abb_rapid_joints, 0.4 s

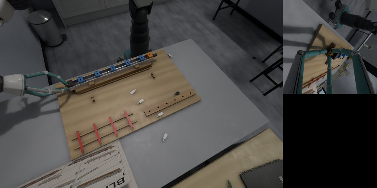R joints 94 84 -117 48 -33 103 44, 401 -574 53, -3 77 -64, -2 64 77, 21, tips 0 -19 197, 15 6 198, -15 6 198. Torso joints 249. Base. Camera 850 -419 607, -43 23 -87, 43 90 3
MoveAbsJ [93.7,84.0,-116.9,47.7,-33.3,103.1,44.1], vmax, fine, tool0;
g_MoveTo 21.5;
Set_thumb [0.0,-18.7,197.3];
Set_index [15.4,6.4,197.9];
Set_middle [-14.7,6.3,197.6];
Set_torso [249.1];
Set_base [0.0,0.0,0.0];

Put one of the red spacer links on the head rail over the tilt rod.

MoveAbsJ [93.9,83.7,-116.8,46.4,-33.4,104.1,43.8], vmax, fine, tool0;
g_MoveTo 24.7;
Set_thumb [0.0,-22.2,199.4];
Set_index [15.8,8.1,198.9];
Set_middle [-14.9,8.9,199.3];
Set_base [0.0,-0.1,0.0];
